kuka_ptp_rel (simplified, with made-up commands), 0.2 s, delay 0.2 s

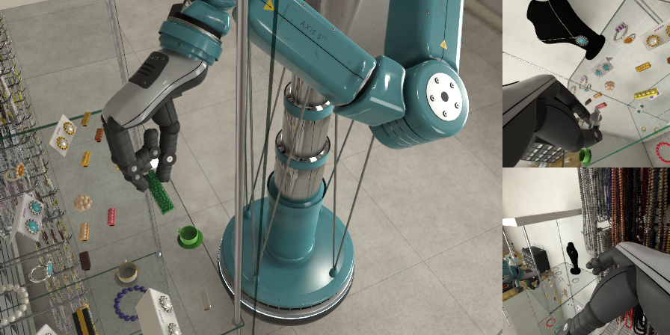R joints 72 30 -24 105 -92 79 -127, 434 -65 289, -21 76 -61, 90 39 18, 96, tips 15 -12 123, 21 106 124, 4 106 125. L joints 40 49 -20 113 23 -99 29, 498 412 43, 7 31 -95, -96 -24 -15, 4, tips 15 -33 124, 16 -58 125, 7 -44 67. Torso joints 543. Camera 574 788 465, -32 -59 -74, -90 44 3

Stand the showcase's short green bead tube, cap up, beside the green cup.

L: PTP_REL {A1 -2.87, A2 -0.43, A3 5.55, A4 -0.55, A5 1.95, A6 2.31, A7 4.21}
L: GRIP(0.0)
